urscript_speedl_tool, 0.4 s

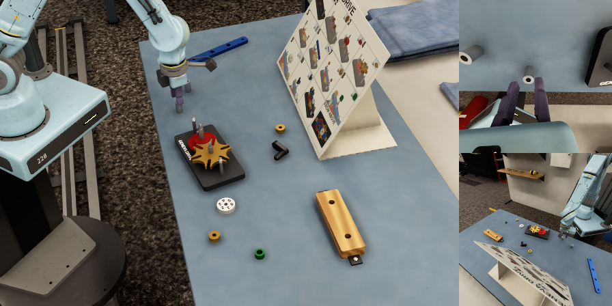R -203 1014 1372, 0 100 0, 43 1 -90, 27. Camera 1064, -5 66 75, 100 7 0

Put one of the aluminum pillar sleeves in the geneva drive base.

speedl(in_tool([0.001, -0.004, 0.036, 0.00, 0.00, 0.00]), a=5)
rq_move(158)
